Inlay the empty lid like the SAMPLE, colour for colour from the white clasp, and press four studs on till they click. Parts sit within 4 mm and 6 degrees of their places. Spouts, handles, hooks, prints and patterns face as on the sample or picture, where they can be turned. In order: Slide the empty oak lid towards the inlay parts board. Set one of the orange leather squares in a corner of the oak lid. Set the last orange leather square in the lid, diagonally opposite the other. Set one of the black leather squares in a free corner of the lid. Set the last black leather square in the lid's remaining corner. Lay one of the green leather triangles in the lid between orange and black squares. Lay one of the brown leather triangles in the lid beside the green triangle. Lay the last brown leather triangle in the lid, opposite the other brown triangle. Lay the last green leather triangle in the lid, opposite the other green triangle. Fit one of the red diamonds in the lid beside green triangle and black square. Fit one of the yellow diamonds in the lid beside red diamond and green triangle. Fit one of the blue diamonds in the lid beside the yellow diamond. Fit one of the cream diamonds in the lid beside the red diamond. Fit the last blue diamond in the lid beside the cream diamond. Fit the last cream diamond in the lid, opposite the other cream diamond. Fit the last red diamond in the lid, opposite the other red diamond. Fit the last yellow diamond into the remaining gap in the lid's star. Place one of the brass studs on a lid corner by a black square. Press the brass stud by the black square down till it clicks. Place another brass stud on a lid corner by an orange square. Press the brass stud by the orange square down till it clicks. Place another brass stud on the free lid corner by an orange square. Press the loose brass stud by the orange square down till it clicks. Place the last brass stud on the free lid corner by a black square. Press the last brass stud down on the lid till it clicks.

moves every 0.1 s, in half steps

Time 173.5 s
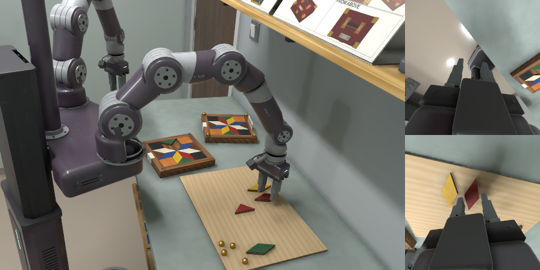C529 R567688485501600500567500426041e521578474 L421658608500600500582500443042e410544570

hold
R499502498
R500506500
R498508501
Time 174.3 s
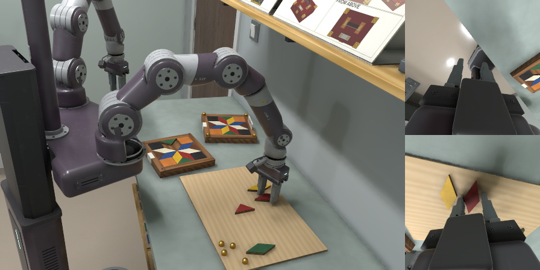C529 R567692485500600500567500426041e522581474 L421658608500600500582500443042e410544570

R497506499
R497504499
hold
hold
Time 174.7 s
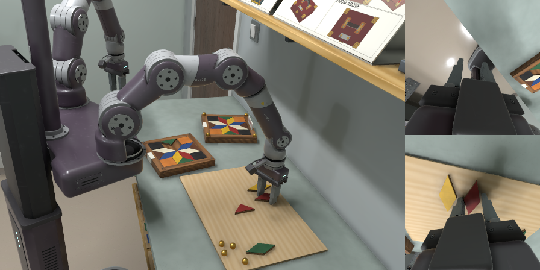C529 R567693485500600500567500426041e523582474 L421658608500600500582500443042e410544570

R500498500500500500489
hold
hold
hold
R497498499499500498495
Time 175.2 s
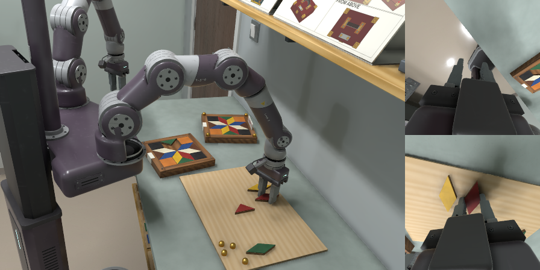C529 R567693485500600500567500426034e523582474 L421658608500600500582500443042e410544570

hold
hold
hold
R499486498
R498474501
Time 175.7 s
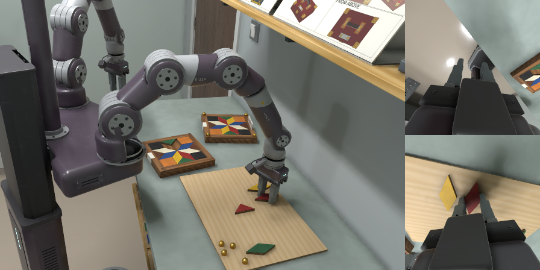C529 R567692485501600500567499426034e522581474 L421658608500600500582500443042e410544570

R487464506500506500500
R472458518501514502500
R454456532501522502500
R439458544501524502500
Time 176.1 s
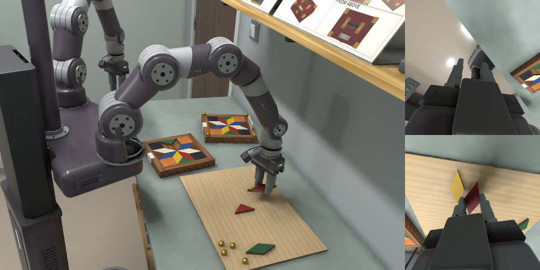C529 R563685488501600500562499422034e518573476 L421658608500600500582500443042e410544570

R425468553500526500500
R415480561500526500500
R410492564501526502500
R410498564501526502500
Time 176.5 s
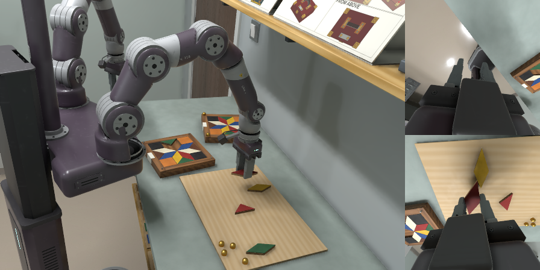C529 R546679502502600500545499411034e508566483 L421658608500600500582500443042e410544570

R414500563501526502500
R412500564501526502500
R412498564503526501500
R410498564503526501500
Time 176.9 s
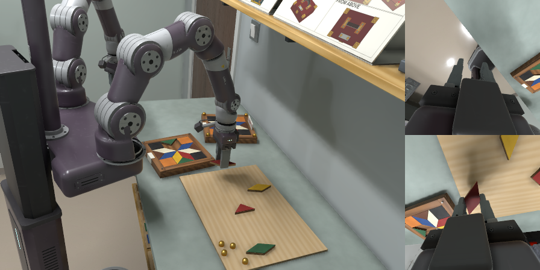C529 R528679515502600500527499404034e498563492 L421658608500600500582500443042e410544570

R412500564501526502500
R412500564501526502500
R412500566503526501500
R412498566503526501500
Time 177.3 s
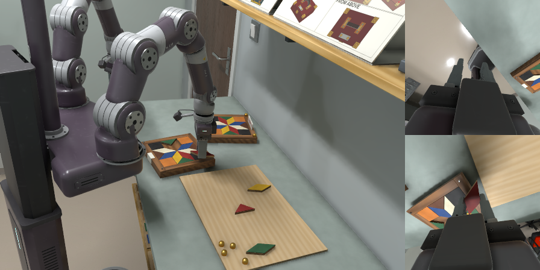C529 R510679529502600500509499400034e488562500 L421658608500600500582500443042e410544570

R412500564503526501500
R414500563503526501500
R416498562503526501500
R421500559501526502500
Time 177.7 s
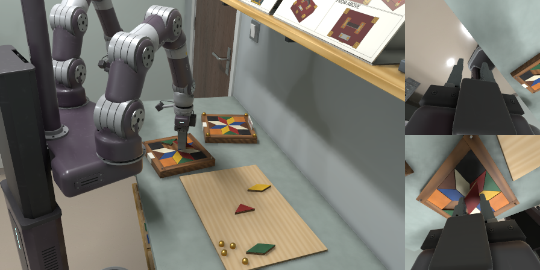C529 R492679543502600500490500400034e477563508 L421658608500600500582500443042e410544570

R432506548501526502500
R448512539503526501500
R464518525503522501500
R479520513503518501500
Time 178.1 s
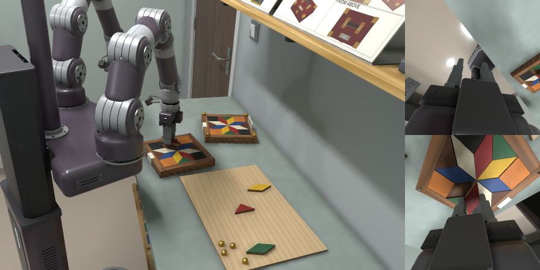C529 R481682551501600500473500404034e471566513 L421658609500600500582500443042e410544570

R491516505
R496510501
hold
hold
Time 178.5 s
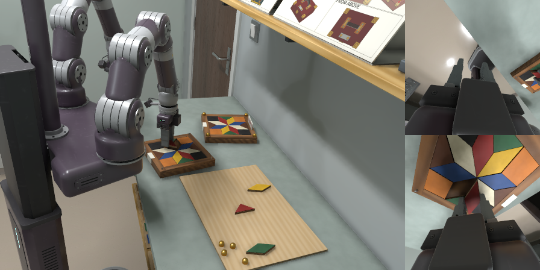C529 R480685553501600501469501405034e470568515 L421658608501600500582500443042e410544570

hold
hold
R501498497
R503498495
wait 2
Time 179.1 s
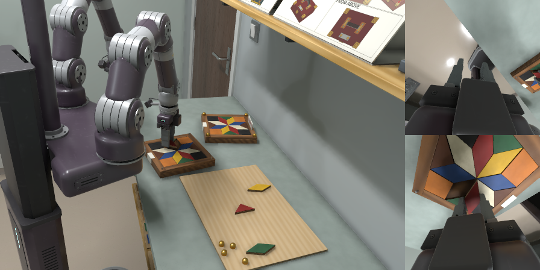C529 R480684552501600501469501405034e471568515 L421658608501600500582500443042e410544570

hold
R499502498
R499506498500502500500
R499508498
R499508498
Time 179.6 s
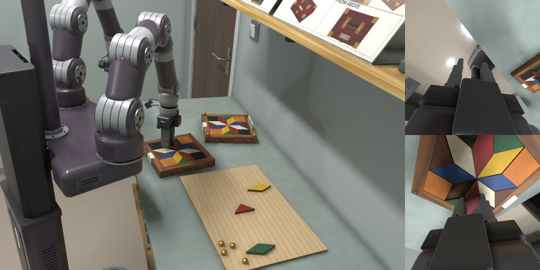C529 R480686552501600501468501405034e471569515 L421658608501600500582499443042e410544570

R499508496
R499506496
hold
R497500499
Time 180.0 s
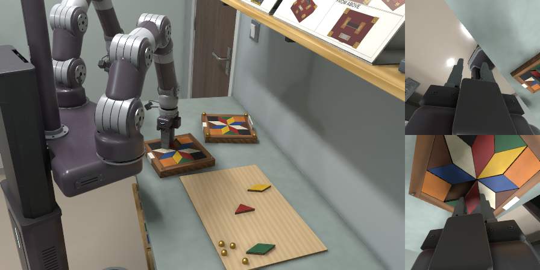C529 R480687552501600501468501405034e471570516 L421658608501600500582500443042e410544570

R496500499
hold
R499498496501500502510
R499498496501500502503
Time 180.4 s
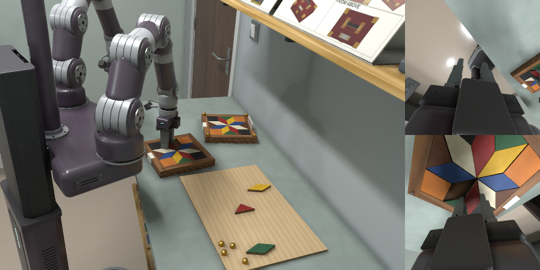C529 R479687552500600501468501405042e471570516 L421658608501600500582499443042e410544570

R499498498500500500500
hold
hold
hold
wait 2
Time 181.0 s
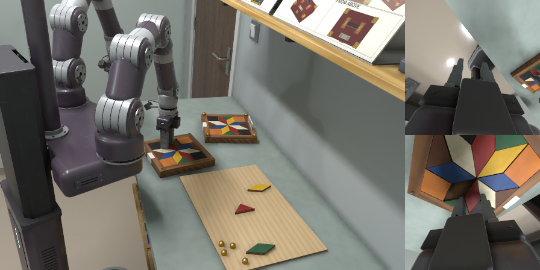C529 R479687553500600501468501405037e470570516 L421658608501600500582499443042e410544570

R501488496
R503478495
R511466490500498500500
R524462483500496500506
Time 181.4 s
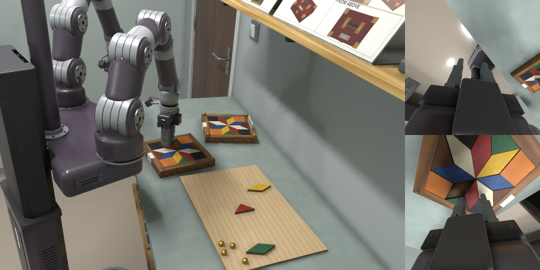C529 R481682552500600501469501405037e471567514 L421658609501600500582499443042e410544570

R545470470500494500500
R564484457500492500500
R579494446500492500500
R588498441500492500500
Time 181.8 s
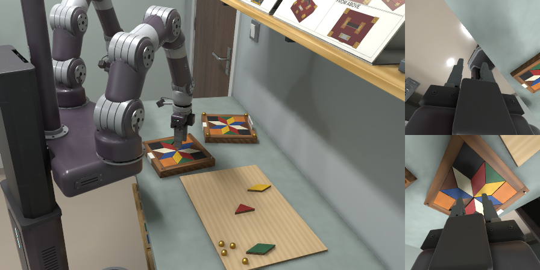C529 R495679543500600501474501403043e478563508 L421658608501600500582499443042e410544570

R591500439499492498500
R591500439499492498500
R591500439497492499500
R591500438497492499500
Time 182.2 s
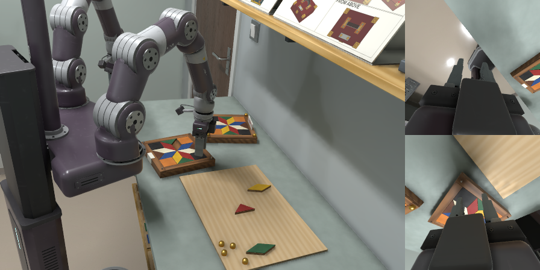C529 R514679530500600500480500402043e489563501 L421658608501600500582499443042e410544570

R593500439499492498500
R593498439499494498500
R593498439499492498500
R591500439499492498500
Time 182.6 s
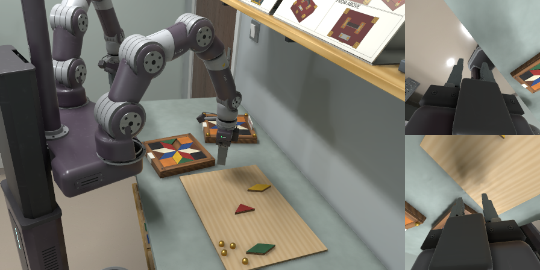C529 R533679518500600501485501401043e500564493 L421658608501600500582499443042e410544570

R591504439499492498500
R591508439499492498500
R590514442499492498500
R584520444499492498500
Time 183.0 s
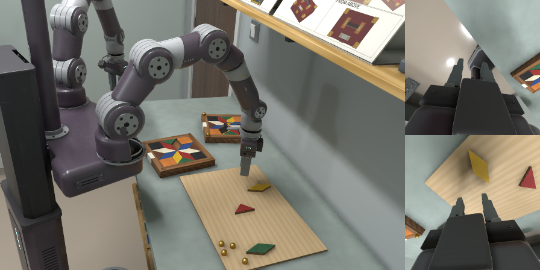C529 R551681506500600501490501400043e510569486 L421658608501600500582499443042e410544570

R572522452499492498500
R557520462499494498500
R536520475499494498500
R520520485
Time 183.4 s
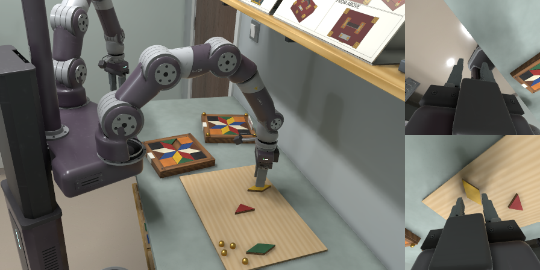C529 R562686499500600501495501400043e518576482 L421658608501600500582500443042e410544570

R508516493499496498500
R503510497
hold
hold
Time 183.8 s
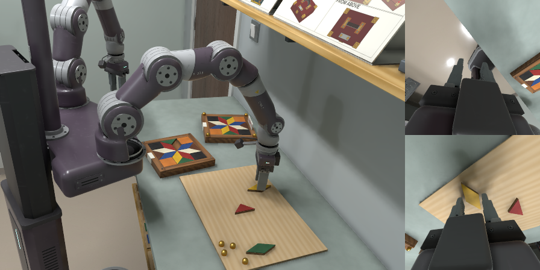C529 R563688498500600500496500400043e519578481 L421658608500600500582500443042e410544570

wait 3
R498500501
hold
R498498501
hold
R497498499
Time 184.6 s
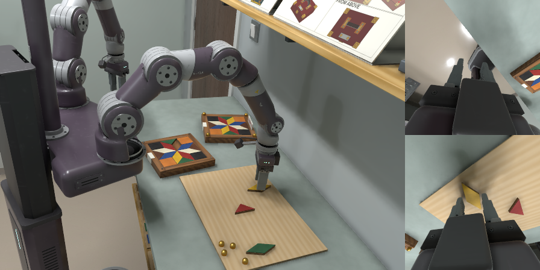C529 R562688499500600500496500400043e519578482 L421658608500600500582500443042e410544570

hold
R497502499
R499508498500502500500
R499510498
R499510498
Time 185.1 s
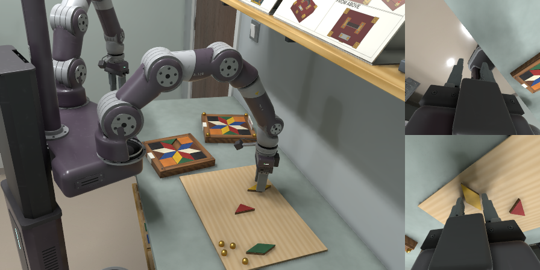C529 R562690498500600500495500400043e519580482 L421658608500600500582500443042e410544570

R497508499
R497508499
R497508499
R499506498
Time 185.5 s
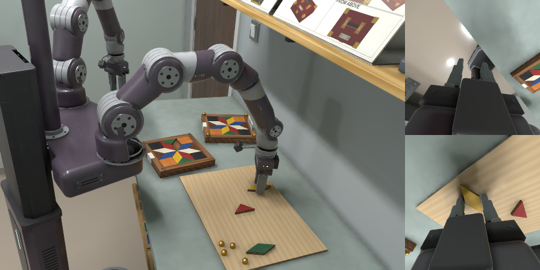C529 R562692498500600500495500400043e520581482 L421658608500600500582500443042e410544570

R500502500
R500498500499500498500
hold
R497498499
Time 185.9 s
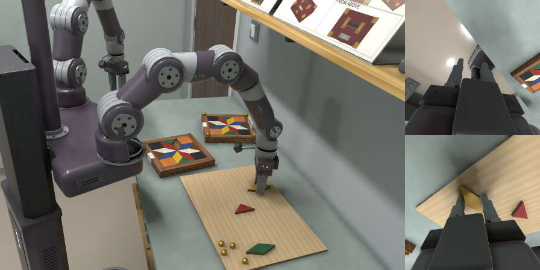C529 R562692499501600500495500400043e520581482 L421658608500600500582500443042e410544570

hold
R499498498500500500487
hold
hold
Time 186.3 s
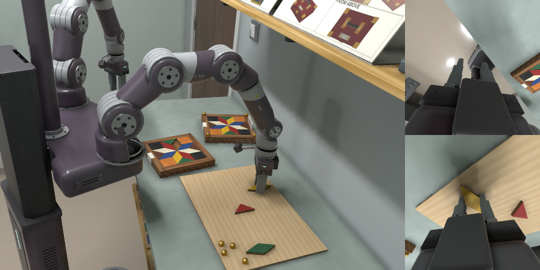C529 R562692498501600500495500400034e520581482 L421658608500600500582500443042e410544570

hold
R497500499500500500494
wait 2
R499488498
R496474501500498500500
R486462509500488500500
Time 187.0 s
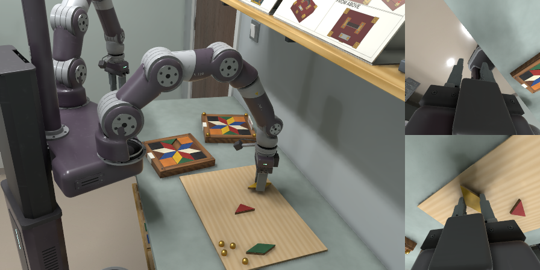C529 R562689499501600500497500400034e519579482 L421658608500600500582500443042e410544570

R472458518500478500500
R452456533501470502500
R434458548501464502500
R419470559501462502500
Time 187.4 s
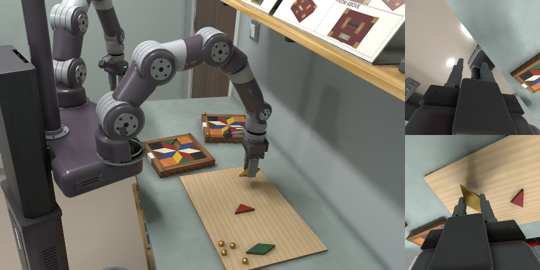C529 R552681507501600500519500402034e512571485 L421658608500600500582500443042e410544570

R411482566500460500500
R405492568501460502500
R405496570501462502500
R403500569501462502500
